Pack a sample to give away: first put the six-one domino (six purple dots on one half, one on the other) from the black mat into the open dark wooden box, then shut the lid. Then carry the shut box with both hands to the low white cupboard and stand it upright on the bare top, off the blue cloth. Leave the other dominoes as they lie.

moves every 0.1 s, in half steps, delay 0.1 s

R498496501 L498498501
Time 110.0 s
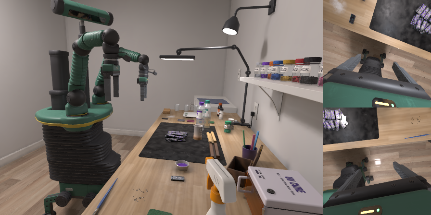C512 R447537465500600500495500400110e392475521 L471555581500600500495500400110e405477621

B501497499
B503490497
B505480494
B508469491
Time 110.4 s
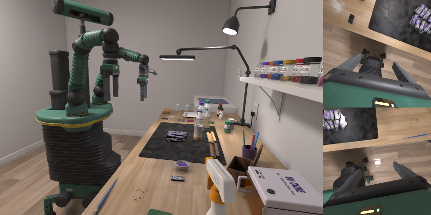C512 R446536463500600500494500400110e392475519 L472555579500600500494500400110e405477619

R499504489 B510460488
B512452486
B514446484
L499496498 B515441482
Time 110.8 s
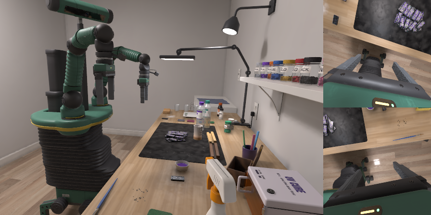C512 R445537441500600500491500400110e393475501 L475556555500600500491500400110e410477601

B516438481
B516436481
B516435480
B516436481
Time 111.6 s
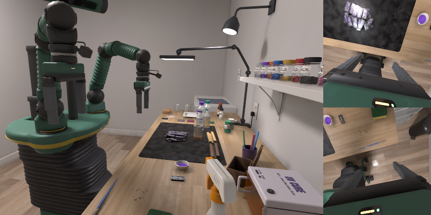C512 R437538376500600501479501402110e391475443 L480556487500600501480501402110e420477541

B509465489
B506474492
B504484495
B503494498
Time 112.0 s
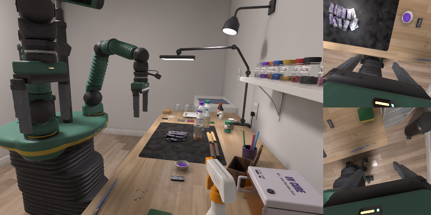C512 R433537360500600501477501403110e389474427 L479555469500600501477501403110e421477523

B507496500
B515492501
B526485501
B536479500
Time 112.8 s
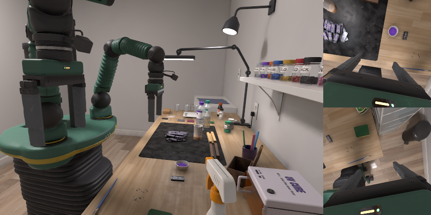C512 R454537341500600500477500403110e408475408 L500555450500600500477500403110e439477504

B556469500
B554470501
B549473501
L496496505 B543476500
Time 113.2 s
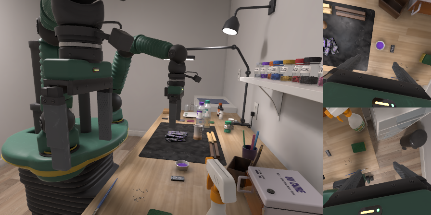C512 R472537324500600500477500403110e428475389 L518556433500600500477500403110e460477485

B535481500
B526486500
B515491500
hold
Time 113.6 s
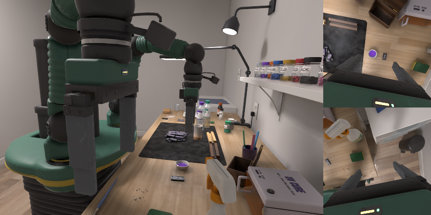C512 R487537311500600501477501403110e441475377 L532556420500600500477500403110e473477473

hold
hold
hold
hold
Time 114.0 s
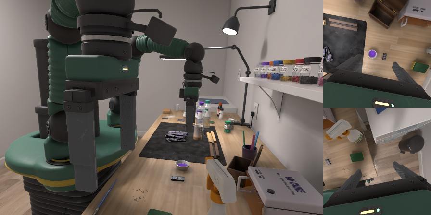C512 R486537312500600500477500403110e442474376 L532555421500600500477500403110e474477472

hold
hold
hold
hold
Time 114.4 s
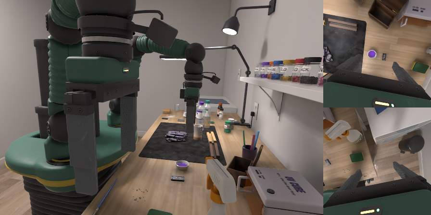C512 R486537311500600500477500403110e442475376 L532555420500600500477500403110e474477472

L498500516500496500470
L497504534500488500500
L495508563500480500500
L493510585500472500500
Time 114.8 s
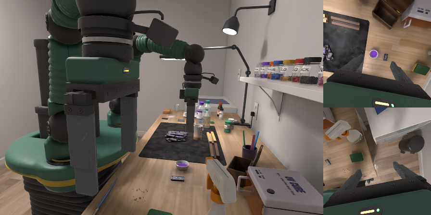C512 R486537311500600500477500403110e443475376 L532556425500600500482500402088e473476473

L493514600500468500500
L492516604500466500500
L492516604500466500500
L492514604500464500500
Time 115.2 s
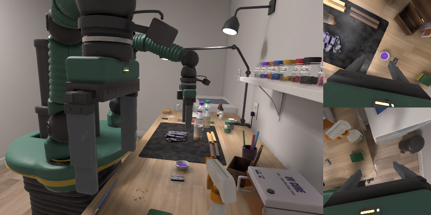C512 R486537311500600500477500403110e443475376 L531560445500600500506500400080e466473482

L492514606502466501500
L492516606502466501500
L492516604502466501500
L492516604500464500500
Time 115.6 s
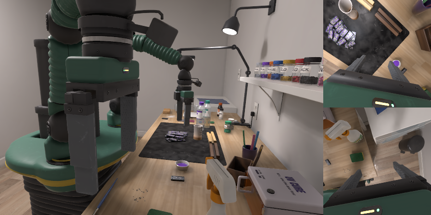C512 R486537311500600500477500403110e443475376 L529564467500600500530500405080e459471489

L492516604500464500500
L494516604502466501500
L494518604502466501500
L497520603502466501500
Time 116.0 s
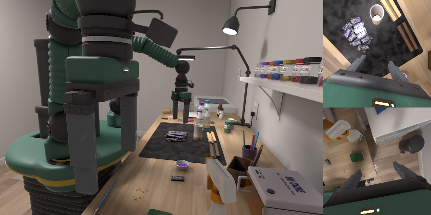C512 R486537311500600500477500403110e443475376 L528567485500600500551500414080e456470492

L504528599502464499500
L512538592502464499500
L517548588500464500500
L525552584500466500500
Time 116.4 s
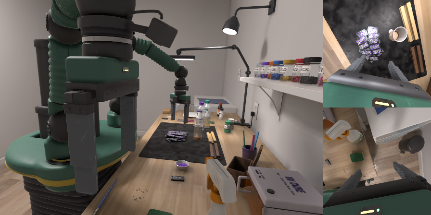C512 R486537311500600500477500403110e443475376 L529575508500600500574500432080e460471494

L528550580502468499500
L529546576502472499500
L528540572501476498500
L526534563501480498500
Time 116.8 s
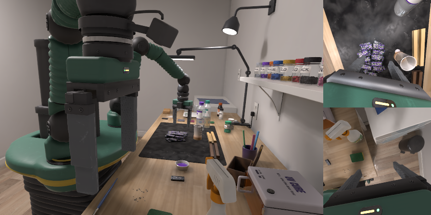C512 R486537311500600500477500403110e443475376 L535586524499600500587501450080e475474494

L520524549501484498500
L514516533501490498500
L506506516
hold
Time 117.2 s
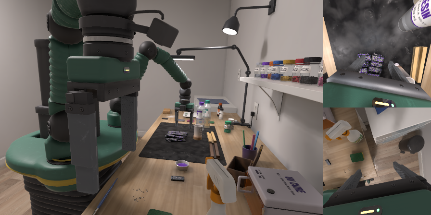C512 R486537311500600500477500403110e443475376 L539591534500600500591500459080e484479497

hold
hold
hold
L498496499
L498494499
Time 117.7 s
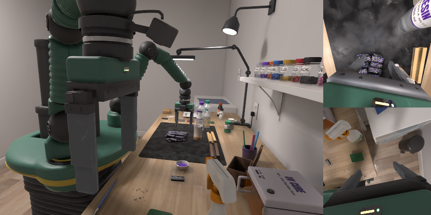C512 R486537311500600500477500403110e443475376 L539591534500600500591500459080e485479498

hold
hold
hold
L505506497500500500477
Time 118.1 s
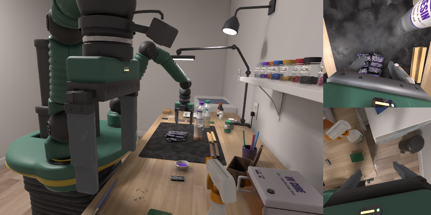C512 R486537311500600500477500403110e443475376 L539590533500600500591500459080e484479497

L512516495
L521526493
L525532492
L518530495500500500500
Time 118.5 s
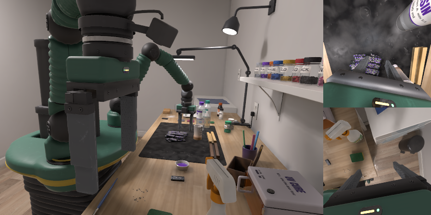C512 R486537311500600500477500403110e443475376 L542595532500600500591500459057e488481497

L509522496
L504512499
L505504497
L512502495
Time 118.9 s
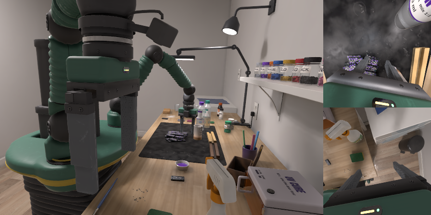C512 R486537311500600500477500403110e443475376 L544599531500600500591500459057e492483497

L517504492
L517504492
L512502493
L507502496
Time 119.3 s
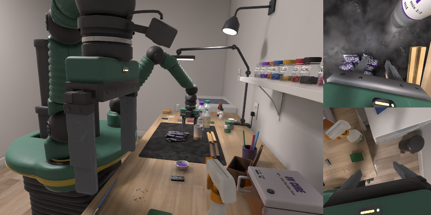C512 R486537311500600500477500403110e443475376 L547599530499600500591501459058e494484497

hold
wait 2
L498498501
L495494503
L486490505500500500500
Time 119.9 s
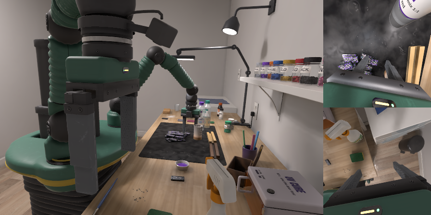C512 R486537311500600500477500403110e443475376 L548599530499600500591501459057e494485497

L477490508
L477494508
L483498508
L490504506
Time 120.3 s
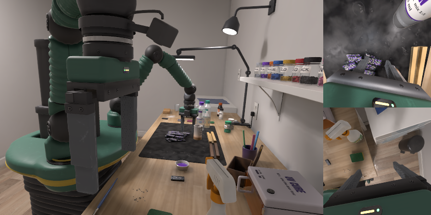C512 R486537311500600500477500403110e443475376 L545598531499600500591501459057e492483497

L495510503
L498510499
L500506500
hold
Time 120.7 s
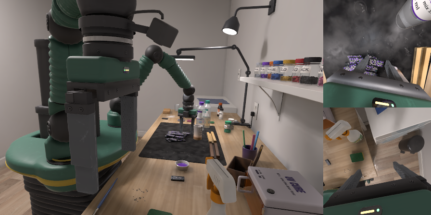C512 R486537311500600500477500403110e443475376 L544600531499600500591501459057e492483497

hold
L498496501500500500460
L498496501500500500460
L498498499500500500460
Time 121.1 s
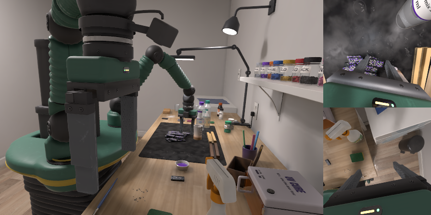C512 R486537311500600500477500403110e443475376 L544600531499600500591501459050e493484497

L498498499501500498490
L498498499500500500490
L500498500500500500490
L499498502
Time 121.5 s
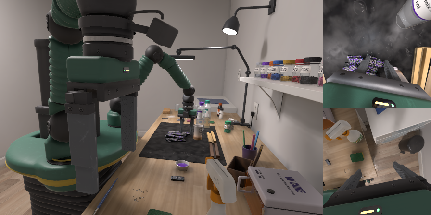C512 R486537311500600500477500403110e443475376 L543600531500600500591501459049e492483497

hold
hold
hold
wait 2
L498486499
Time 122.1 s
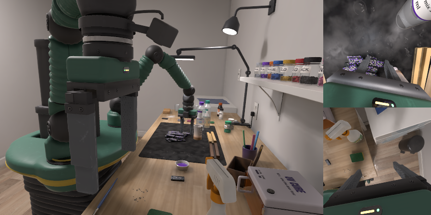C512 R486537311500600500477500403110e443475376 L544600531499600501591501459049e492483497

L497474497500502500500
L489452489500506500500
L479434478501512498500
L473424462501520498500
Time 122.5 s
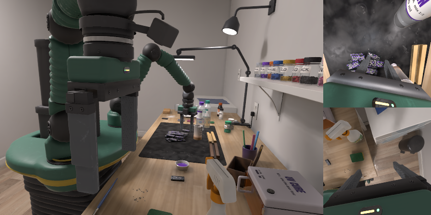C512 R487537311500600500477500403110e443475376 L542593530500600501590500456049e489481496

L471426446501528498500
L486440432501534498500
L506458419499538498500
L529476409499542498500
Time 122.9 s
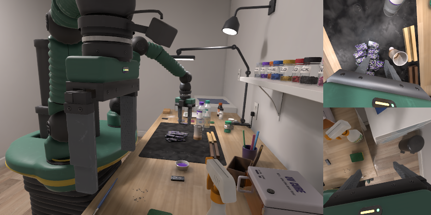C512 R486537311500600500477500403110e443475376 L539580518503600501579499438049e474474494

L544488402501546496500
L548494399502546494500
L548494399500546494500
L548494401500546494500
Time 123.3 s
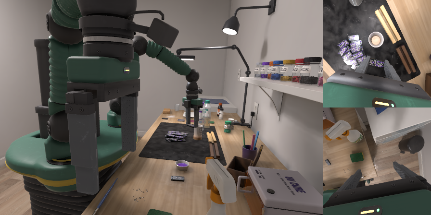C512 R487537311500600500477500403110e443475376 L548578497506600501555498416049e474474490

L550492402500546494500
L550492402500546494500
L548492401500546494500
L548494401500546494500
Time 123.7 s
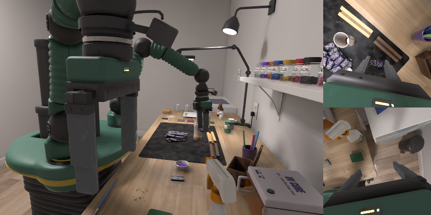C512 R486537311500600500477500403110e443475376 L558577476509600499524497403049e480477485

L548494399500546494500
L550492400500546494500
L550492400500546494500
L548492401500546492500
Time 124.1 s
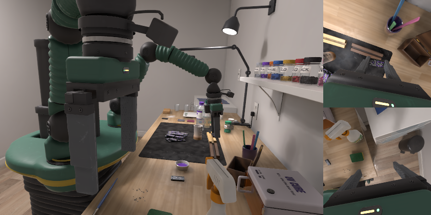C512 R486537311500600500477500403110e442475376 L569576455512599496490498401049e488482478

L547494403500546492500
L546492407500544494500
L543494412500540494500
L533494434499532496500
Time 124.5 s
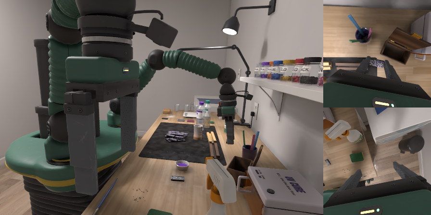C512 R486537311500600500477500403110e442475376 L579575434514599493459499409049e498491471

L522496458499522496500
L509496482499510498500
L501496496
hold
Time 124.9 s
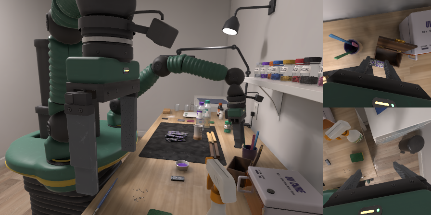C512 R486537311500600500477500403110e442475376 L583574426515599491447500415049e503498467

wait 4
L499496504
hold
hold
L499498504
hold
hold
L494508486500502500500
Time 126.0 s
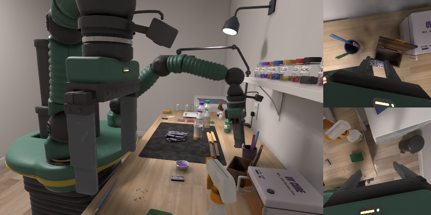C512 R486537311500600500477500403110e442475376 L583574426515598491447500415049e503498467

L489522466
L486540446500502500500
L485552440500504500500
L489566456
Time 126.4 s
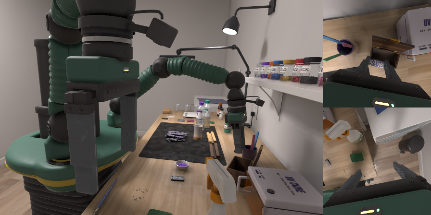C512 R486537311500600500477500403110e442475376 L582579420514599491446500416049e504501464

L496574478
L500570494
L502558501
L499538502
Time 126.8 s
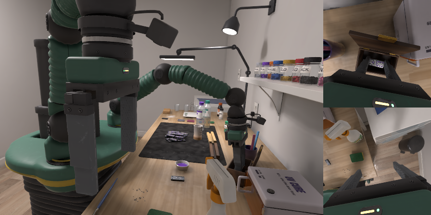C512 R486537311500600500477500403110e442475376 L581594413514599491445500417049e506507459

L499520502
L499506502
hold
hold
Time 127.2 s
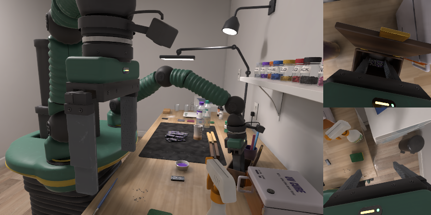C512 R486537311500600500477500403110e442475376 L581600413514599491445500417049e507509458

hold
L499498504498500499525
hold
L498498501500500500500
hold
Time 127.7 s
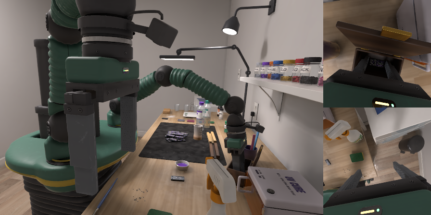C512 R486537311500600500477500403110e442475376 L581600413514598490445500417057e507509459

L498498501
hold
L496496505
L492494508
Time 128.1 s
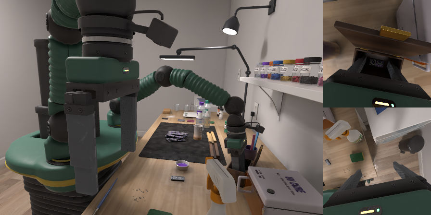C512 R486537311500600500477500403110e442475376 L581600413514599491445500417074e507509459

L485492510
L476490512
L465492515
L453494514
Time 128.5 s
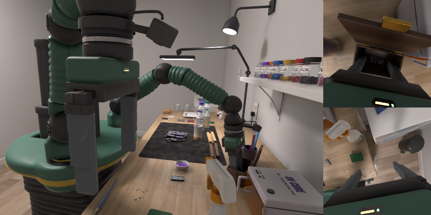C512 R486537311500600500477500403110e442475376 L578600415514598491445500417074e505505460

L444496514
L441496513
L449498511
L465498507
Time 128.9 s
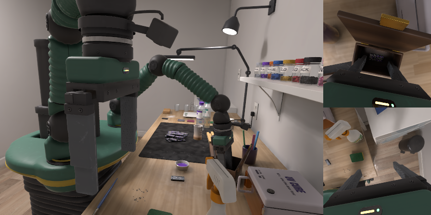C512 R486537311500600500477500403110e442475376 L568599417515598490445500417074e499496462

L480498505
hold
hold
hold
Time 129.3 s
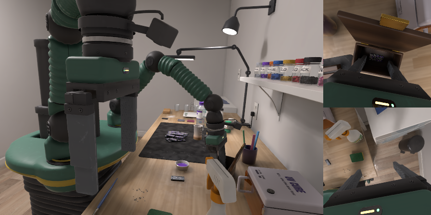C512 R486537311500600500477500403110e442475376 L563599418514598491445500417074e496493463

L500484500
L504466499
L510442494
L515424492499500498486
L520412489496500493500
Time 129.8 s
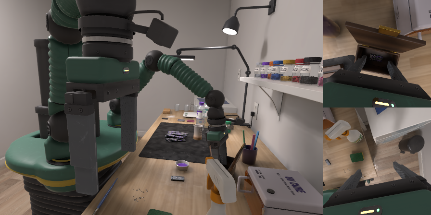C512 R486537311500600500477500403110e442475376 L563595418514599491445500417074e495492463

L522410487493500488500
L525412484490500485500
L525418484488500484500
L522436487491500487500
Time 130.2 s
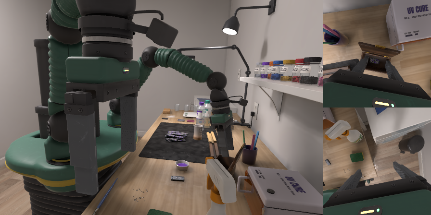C512 R486537311500600500477500403110e442475376 L569575414522597486445500417060e491488466

L515456492494500490500
L507478498
hold
hold
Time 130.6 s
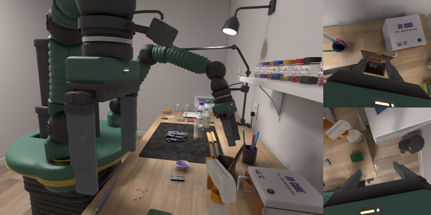C512 R486537311500600500477500403110e442475376 L572566412529594482445500417060e489486467

hold
R507504521501492498477 L512498493498500499500
R518512540499484498500 L527500485
R532522565499474496500 L539510480
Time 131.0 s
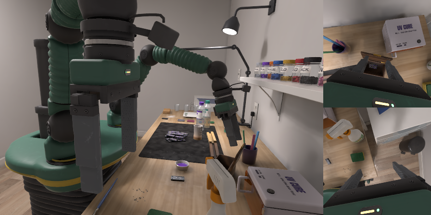C512 R487538313501600501481501402099e442474376 L574566411529594481445500417060e490487467

R540528581500468494500 L541518478
R544530589500464494500 L527524487
R544530589500462494500 L507524498
R542532590502462494500 L479518515
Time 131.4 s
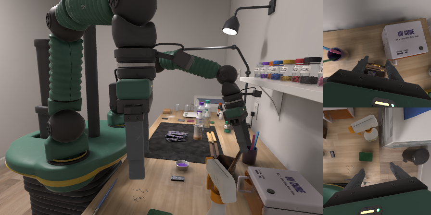C512 R496545329504600500504500400087e438472384 L581570407529594481445500417060e496494463

R543532591502462494500 L459518528
R546532589502462494500 L449522536
R548532588500464494500 L449532536
R548534588500464494500 L454542533
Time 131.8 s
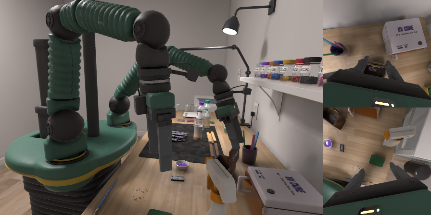C512 R505552348508600502531500405087e436471389 L574568411531593480445500417060e491488466

R550534589502462494500 L466534526
R544530589502462492500 L465518523
R540530590500464492500 L468518520
R540532590500464492500 L475524516
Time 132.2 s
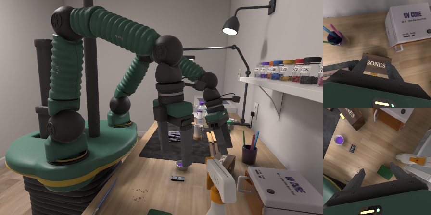C512 R515560366511599505556498417087e437471391 L566577416529594481445500417060e486484470

R544532589500462492500 L482528512
R544532589502462492500 L487528509
R543530586502464494500 L490522508
R534524572500472494500 L492516506
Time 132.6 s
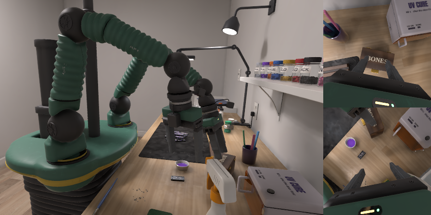C512 R524567385514599509576495435087e441472392 L563583419529594481445500417060e485483470

R525518553499480496500 L495510505
R511508528501488496500 L497504503
L498500501
hold
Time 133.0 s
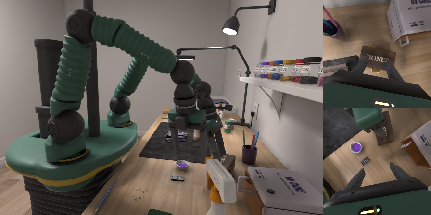C512 R529571394515598511584493445087e446473391 L562585419529594481445500417060e485483470

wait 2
R499498502
hold
R503498503 L498492501
R509502505 L498484501500504500527
